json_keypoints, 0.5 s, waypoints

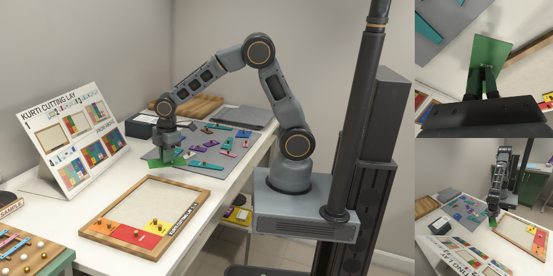R 484 4 83, -1 -1 -100, -74 68 0, 10. Base. Camera 255 1140 651, 7 -92 -39, -99 -10 5
{"arm": {"points": [485.5, 4.8, 203.2, 495.3, -6.5, 83.1, 473.0, 14.1, 83.2]}, "base": [0.0, 0.0, 0.000]}

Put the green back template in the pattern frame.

{"arm": {"points": [526.8, 197.8, 200.3, 529.0, 188.2, 80.2, 522.1, 207.3, 80.3]}}
